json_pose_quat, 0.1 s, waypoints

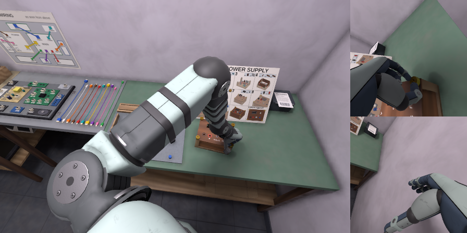R 332 -454 549, 0 0 -100, 100 0 0, 81, tips 13 -10 103, 18 89 104, 3 90 105, -11 90 102. L 551 119 86, 0 0 -100, -89 46 0, 5, tips 18 -27 90, 15 -51 93, 6 -38 53, -9 -36 47. Base. Head 43 52. Camera 109 51 763, 45 42 -79, 69 -73 0
{"right": {"position": [0.332, -0.454, 0.549], "rotation": [0.001, -0.707, -0.707, 0.000], "gripper": 0.081, "thumb": [0.013, -0.010, 0.103], "index": [0.018, 0.089, 0.104], "middle": [0.003, 0.090, 0.105], "ring": [-0.011, 0.090, 0.102]}, "left": {"position": [0.551, 0.119, 0.086], "rotation": [0.002, -0.517, 0.856, 0.002], "gripper": 0.005, "thumb": [0.018, -0.027, 0.090], "index": [0.015, -0.051, 0.093], "middle": [0.006, -0.038, 0.053], "ring": [-0.009, -0.036, 0.047]}, "base": [0.000, 0.000, 0.000], "head": [0.757, 0.906]}

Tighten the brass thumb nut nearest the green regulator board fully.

{"right": {"position": [0.331, -0.454, 0.549]}, "left": {"position": [0.552, 0.119, 0.086], "rotation": [-0.002, -0.514, 0.858, 0.004], "gripper": 0.009, "thumb": [0.018, -0.023, 0.090], "index": [0.014, -0.055, 0.093]}, "head": [0.747, 0.907]}
